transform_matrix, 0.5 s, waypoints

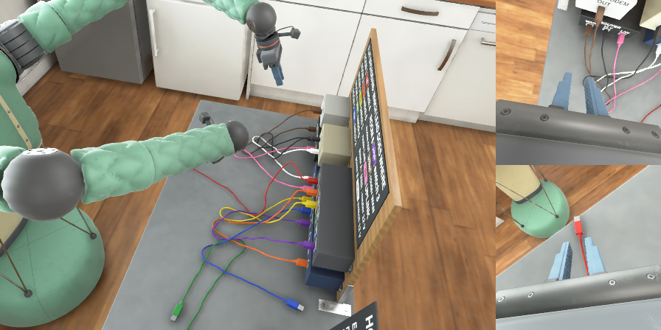R 685 137 67, -61 24 -76, 37 93 0, 22. L 887 416 214, 39 2 -92, 6 -100 0, 22. Camera 960 -644 902, -9 68 -72, 97 22 8
right matrix: -0.701 0.372 -0.608 0.685 0.284 0.928 0.241 0.137 0.655 -0.004 -0.756 0.067; gripper: 0.022
left matrix: 0.918 0.059 0.391 0.887 0.055 -0.998 0.021 0.416 0.392 0.002 -0.920 0.214; gripper: 0.022

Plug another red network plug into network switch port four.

right matrix: -0.694 0.391 -0.605 0.642 0.294 0.921 0.258 0.154 0.658 0.001 -0.753 0.017
left matrix: 0.918 0.058 0.392 0.887 0.054 -0.998 0.021 0.416 0.393 0.001 -0.920 0.213
